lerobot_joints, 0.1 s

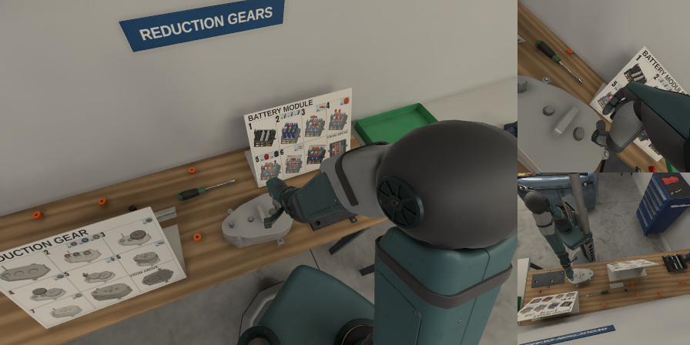R joints -58 25 140 -24 1, 271 371 142, 1 3 -100, 54 84 3, 6, tips 18 32 107, 18 63 108, 6 44 74. Torso joints 765. Base. Head 38 59. Camera -7 215 841, 40 32 -86, 62 -79 0
{"j1.pos": -58.3, "j2.pos": 25.3, "j3.pos": 139.9, "j4.pos": -24.0, "j5.pos": 1.1, "grip.pos": 6, "thumb_x.pos": 17.7, "thumb_y.pos": 31.9, "thumb_z.pos": 106.8, "index_x.pos": 17.9, "index_y.pos": 62.5, "index_z.pos": 107.8, "middle_x.pos": 6.4, "middle_y.pos": 43.6, "middle_z.pos": 74.3, "t1.pos": 764.9, "forward.pos": 0.0, "left.pos": 0.0, "turn_left.pos": 0.0, "pan.pos": 38.2, "tilt.pos": 59.0}

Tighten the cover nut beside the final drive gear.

{"j1.pos": -51.9, "j2.pos": 25.9, "j3.pos": 140.8, "j4.pos": -25.4, "j5.pos": -4.6, "grip.pos": 7, "thumb_x.pos": 17.7, "thumb_y.pos": 31.8, "thumb_z.pos": 106.8, "index_x.pos": 17.8, "index_y.pos": 62.2, "index_z.pos": 107.8, "middle_x.pos": 6.4, "middle_y.pos": 43.7, "middle_z.pos": 74.5, "t1.pos": 764.9, "forward.pos": 0.0, "left.pos": 0.0, "turn_left.pos": 0.0, "pan.pos": 38.2, "tilt.pos": 59.0}
